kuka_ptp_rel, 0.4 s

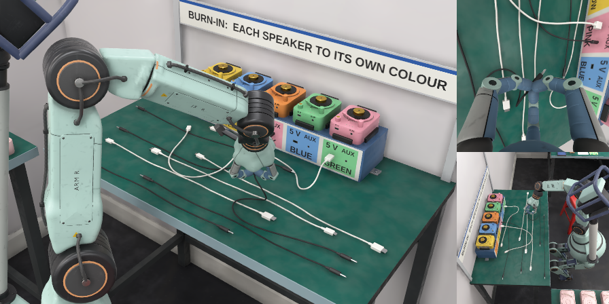R joints 34 -11 117 42 56 -28, 415 -104 74, 40 27 -87, 84 -49 24, 1, tips 0 -9 133, 6 3 131, -8 6 133. Torso joints 11. Base. Camera -481 -704 828, 67 50 -54, 60 -80 1

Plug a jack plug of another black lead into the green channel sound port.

PTP_REL {A1 1.55, A2 5.64, A3 -5.68, A4 2.42, A5 -7.14, A6 10.71}
GRIP(0.0)
SET_thumb({thumb_x 0.0, thumb_y 1.2, thumb_z -0.6})
SET_index({index_x -2.3, index_y -0.9, index_z -1.1})
SET_middle({middle_x 1.2, middle_y -0.5, middle_z -1.4})
